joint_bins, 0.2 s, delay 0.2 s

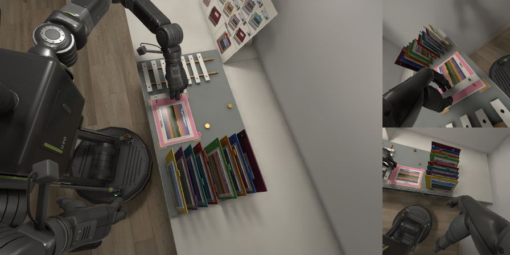R joints 131 64 -72 130 127 -102 84, 251 -189 1104, -42 22 -88, 90 -1 -44, 96, tips 15 -12 123, 23 106 124, 6 106 125, -10 40 66, -22 39 60. L joints 79 78 -75 122 105 -56 -31, 385 234 872, 1 -3 -100, -35 94 -3, 16, tips 14 -31 124, 23 -62 126, 6 -62 125, -10 -43 57, -22 -41 52. Torso joints 214. Base. Camera 426 -155 1592, 6 33 -94, 99 8 9

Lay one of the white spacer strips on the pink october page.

128 128 128 128 128 128 128 255 128 128 128 128 128 128 128 128 128 128 128 128 128 128 128 123 127 126 127 125 133 126 4 128 128 128 128 128 128 128 128 128 128 128 128 128 128 128 128 128 128 128
